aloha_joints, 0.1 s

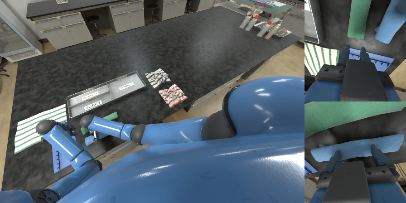R joints -54 36 54 0 -91 48, 410 241 817, 0 0 -100, 10 -99 0, 93. L joints 30 10 103 4 -104 -110, 469 424 862, 17 3 -99, -97 -15 -17, 34. Torso joints 680. Base. Head -21 59. Camera 93 -25 1590, 48 -19 -86, -36 -93 0
[0.521, 0.172, 1.798, 0.063, -1.808, -1.924, 0.36, -0.944, 0.635, 0.947, 0.002, -1.581, 0.844, 0.99, 0.680, 0.000, 0.000, 0.000, -0.372, 1.030]

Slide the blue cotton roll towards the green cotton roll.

[0.522, 0.174, 1.796, 0.063, -1.808, -1.924, 0.36, -0.955, 0.615, 0.973, 0.003, -1.589, 0.855, 0.99, 0.680, 0.000, 0.000, 0.000, -0.372, 1.030]
